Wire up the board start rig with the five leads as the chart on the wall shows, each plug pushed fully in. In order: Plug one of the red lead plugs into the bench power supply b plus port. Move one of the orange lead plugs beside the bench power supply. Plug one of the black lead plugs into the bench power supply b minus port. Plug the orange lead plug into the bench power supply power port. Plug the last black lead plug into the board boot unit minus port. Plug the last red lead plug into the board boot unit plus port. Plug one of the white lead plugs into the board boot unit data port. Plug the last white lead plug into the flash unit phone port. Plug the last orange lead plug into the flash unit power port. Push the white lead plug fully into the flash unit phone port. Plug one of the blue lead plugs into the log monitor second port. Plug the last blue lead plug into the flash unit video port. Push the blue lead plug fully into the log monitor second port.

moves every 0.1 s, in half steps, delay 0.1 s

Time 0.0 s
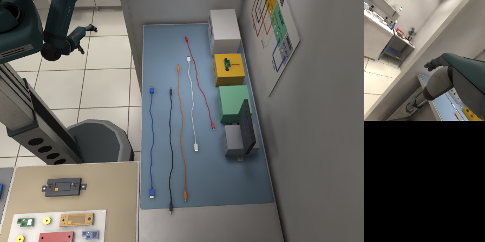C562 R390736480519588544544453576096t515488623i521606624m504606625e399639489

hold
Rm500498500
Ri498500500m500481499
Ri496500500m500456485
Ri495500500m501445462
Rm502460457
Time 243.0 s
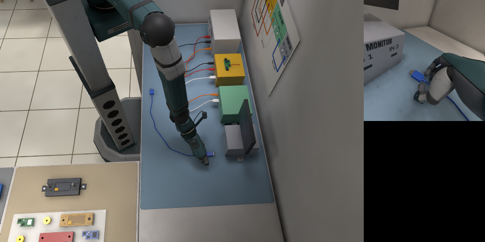C562 R527771351538593503521495402014t518526606i517567608m506544574e482641398

Ri500495500
Ri500495500
Rt500502500i501495500
Rt499503500i500497500
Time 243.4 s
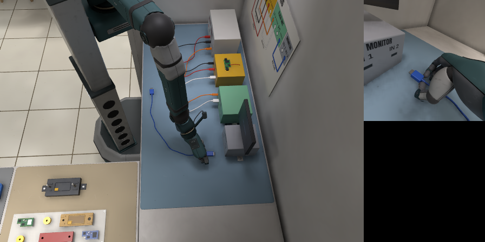C562 R527771351538593503521495402007t518530606i518561608m506544574e482641398

Rt499501500i500499499
Rt500503499i501497498m500500498
Rt500506498i501494497m500500497
Rm500500497
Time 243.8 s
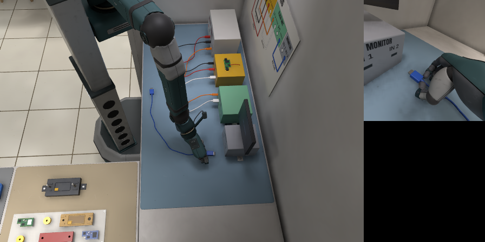C562 R527771351538593503521495402005t518531606i518559607m507544574e482641398

Rt500504499m500500497
Ri500498500m500500497
Rt500499500i500500501m500500497
Rm500500497
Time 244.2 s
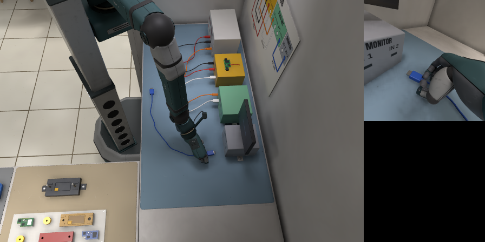C562 R527771351538593503521495402000t518536605i519554606m507544569e482641398

Rt500501501i500499501
hold
Rt500501500
Rt500502500i500498500
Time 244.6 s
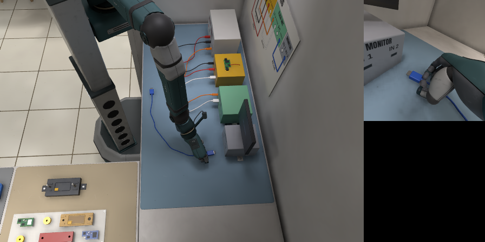C562 R527771351538593503521495402000t518536606i519553607m507544567e482641398

R500498500t500503499i500497499
R502482500m500500499
R506464502502500500500t501504498i501496498
R524464508506502498500m500501498
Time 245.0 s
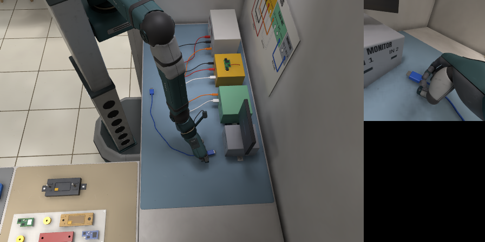C562 R527768351538593503521495402000t518536606i519553607m507544566e482639398

R539472513510502497500m500501498
R530484508508502499500
Rm500500499
Rm500500499
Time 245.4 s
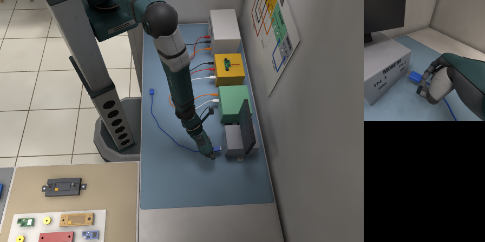C562 R533763353539592508520500402000t518536606i519553608m507545564e484634400

hold
R504500502498500498500
R512498501494498496500
R520498499490494495500
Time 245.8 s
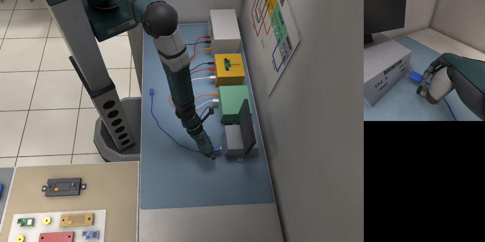C562 R534763353540591507520499402000t518536606i519553608m507545563e484634400

R520498499
R516500499
R508500499500498500500
hold
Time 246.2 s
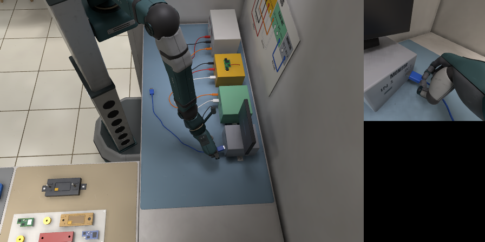C562 R537763352541591505523495403000t517536606i519553608m507545563e485636401

Rt501506497i501495497
Ri501494497
Rt501509496i501492495
R504498500t502512494i502489493
R506500500t502513493i502488492
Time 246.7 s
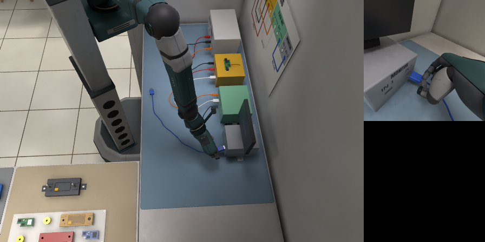C562 R537763352541591505523495403000t517537606i519553608m507545563e485636401

hold
R504498498
Ri502487492
hold
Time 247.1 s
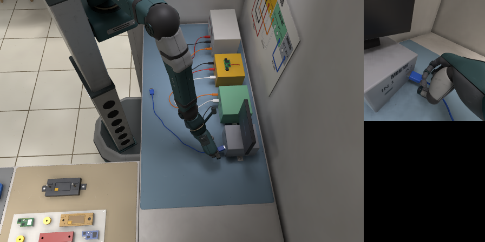C562 R537763352541591505523495403000t517537606i520553608m507545563e485636401

Rt502515492i502485490
R506498500t504517491i504484489
R510500501t504517490i504484488
R512498501i504483488
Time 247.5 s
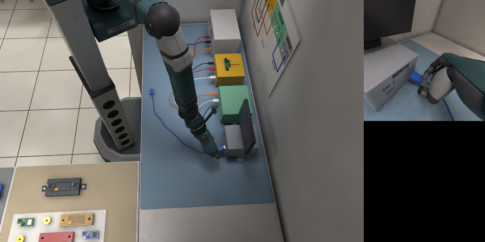C562 R538763353541591505523495403000t516538606i519553609m507545563e485636401

R512498501504500502500
R514498501508500505500
R516498501512502507500
R518496505521506509500
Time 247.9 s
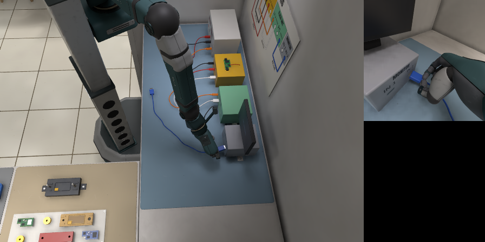C562 R538763353540591509522500403000t516538606i519553609m507545563e486635401

R520496507529508514500
R520496505519504511500
R520496503506500504500
hold
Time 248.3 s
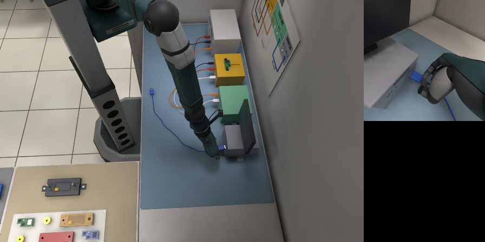C562 R538763354534592521517517403000t516538606i519554608m507545563e486633402

hold
hold
R517498493
R518498495
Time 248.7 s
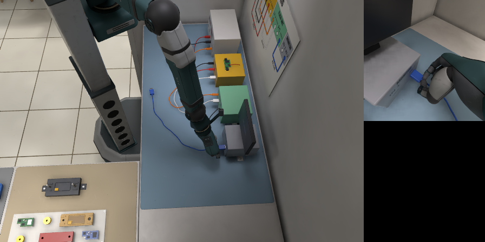C562 R538763355534592522517517403000t517538606i519553608m507545563e486633402

R520498497
R522498498
R522496496
hold
R521496491
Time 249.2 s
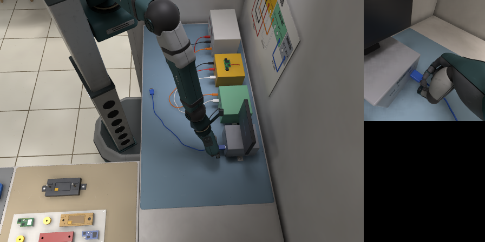C562 R538763355534592522517517403000t517538607i519553608m507545563e486633402

R521498491
hold
R520498495
hold
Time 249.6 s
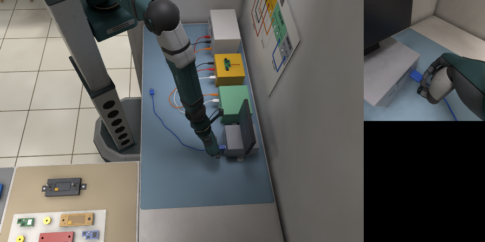C562 R538763355534592522517517403000t517537606i519553608m507545563e486633402

hold
R522498496
hold
R524498496
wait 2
R512498497
